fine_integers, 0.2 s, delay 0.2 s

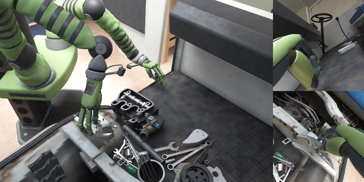R 451 -507 259, 8 7 -99, -42 -90 -10, 24, tips 18 69 140, 27 109 145, 6 106 144. L 697 -82 65, 57 -51 -64, -45 46 -77, 0, tips 22 -47 91, 15 -41 144, 6 -33 81. Camera 612 -1008 868, -4 73 -69, 100 6 1
45135,-50744,25911,-29794,6554,-992,2374,1760,6900,13963,2690,10926,14454,602,10623,14424,69690,-8226,6514,-9934,23567,-10770,0,2195,-4748,9150,1546,-4136,14354,645,-3313,8119

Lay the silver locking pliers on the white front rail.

41898,-55205,23660,-30309,8597,-613,817,2344,9616,12477,2472,8702,14681,621,9720,14447,69689,-8223,6514,-9939,23564,-10773,0,2186,-4729,9145,1536,-4183,14366,639,-3310,8103
